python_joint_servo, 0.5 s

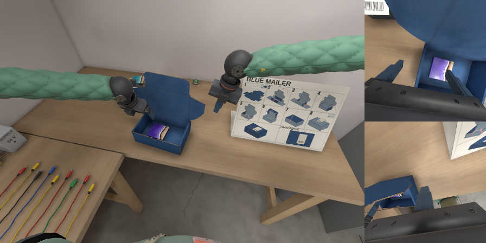R joints 104 48 -112 126 -89 65 -86, 625 -125 195, 4 17 -99, -31 -93 -17, 0. L joints 95 57 -112 128 62 -63 62, 655 214 122, 33 -10 -94, -28 -96 0, 107. Torso joints 760. Base. Head 2 48. Camera 142 3 657, 66 2 -75, 3 -100 0
right.servo_j([1.821, 0.831, -1.957, 2.191, -1.560, 1.138, -1.493])
right.gripper.move(0.000)
left.servo_j([1.657, 0.998, -1.956, 2.238, 1.081, -1.107, 1.090])
left.gripper.move(0.107)
torso.move(0.760)
base.move(0.000, 0.000, 0.000)
head.move(0.034, 0.837)

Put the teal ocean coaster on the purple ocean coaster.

right.servo_j([1.815, 0.829, -1.960, 2.187, -1.566, 1.133, -1.494])
left.servo_j([1.663, 1.136, -1.944, 2.071, 1.192, -1.045, 0.845])
left.gripper.move(0.110)
torso.move(0.764)
base.move(0.000, 0.000, -0.001)
head.move(0.036, 0.836)
